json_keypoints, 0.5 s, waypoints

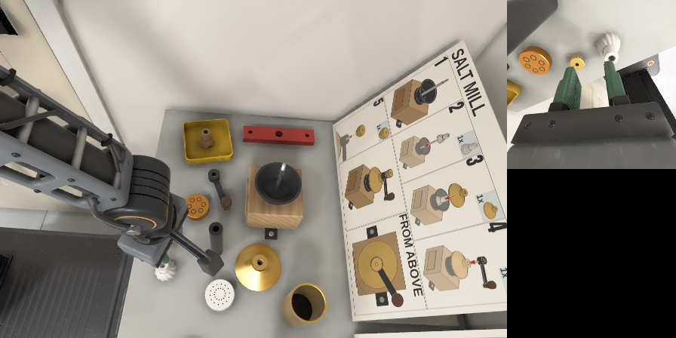R 485 46 834, 0 0 -100, -33 -94 -1, 35. Camera 596 -111 1380, 5 49 -87, 100 5 8
{"arm": {"points": [484.6, 45.4, 954.3, 494.3, 71.7, 834.4, 476.0, 20.2, 834.1]}}

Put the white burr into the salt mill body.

{"arm": {"points": [480.0, 16.7, 948.2, 489.7, 42.4, 828.2, 471.4, -9.1, 828.2]}}
